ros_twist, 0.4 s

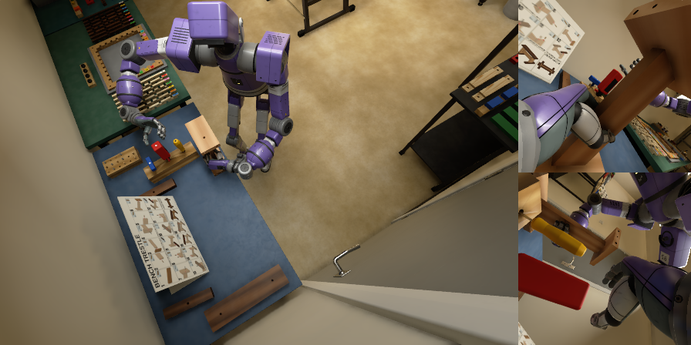R 444 -263 1065, 86 50 7, -51 83 22, 62, tips 15 9 124, 21 85 125, 4 86 125, -13 86 121. L 376 -69 915, -69 -71 -16, -69 71 -12, 13, tips 15 -24 124, 21 -52 126, 4 -51 125, -11 -50 119. Base. Camera 864 396 2111, -34 -15 -93, -25 97 -6

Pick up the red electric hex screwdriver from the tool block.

right_twist: {linear: {x: -0.049, y: -0.080, z: -0.134}, angular: {x: -0.41, y: -0.14, z: 0.50}}
right_gripper: {position: 0.062}
right_thumb: {thumb_x: 0.000, thumb_y: 0.000, thumb_z: 0.000}
right_index: {index_x: 0.000, index_y: 0.000, index_z: 0.000}
right_middle: {middle_x: 0.000, middle_y: 0.000, middle_z: 0.000}
right_ring: {ring_x: 0.000, ring_y: 0.000, ring_z: 0.000}
left_twist: {linear: {x: 0.000, y: 0.000, z: 0.000}, angular: {x: 0.00, y: 0.00, z: 0.00}}
left_gripper: {position: 0.000}
left_thumb: {thumb_x: 0.000, thumb_y: 0.000, thumb_z: 0.000}
left_index: {index_x: 0.000, index_y: 0.000, index_z: 0.000}
left_middle: {middle_x: 0.000, middle_y: 0.000, middle_z: 0.000}
left_ring: {ring_x: 0.000, ring_y: 0.000, ring_z: 0.000}
cmd_vel: {linear: {x: 0.000, y: 0.000}, angular: {z: 0.000}}
